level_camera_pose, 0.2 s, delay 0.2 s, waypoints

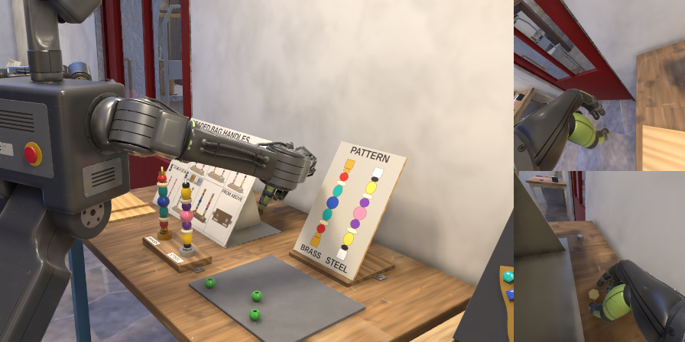R 24 513 1435, -48 87 0, 1 1 100, 20, tips 15 22 124, 16 72 125, 6 44 74, -9 40 66, -21 39 60. L -487 339 1630, 1 100 1, -31 1 -95, 25, tips 15 -27 125, 23 -67 125, 6 -66 126, -10 -40 66, -21 -39 60. Base. Camera 547, 0 27 96, 100 -2 0
R506628609452587500501501600020t500500500i500500500m500500500r500500500l500500500 L378585658501600501469501405025t500500500i500500500m500500500r500500500l500500500 B500500500

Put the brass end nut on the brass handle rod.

R505632609452587500502500600021t500499499m500500501l499500498 L378585658501600500469500405025m500499499l501500499
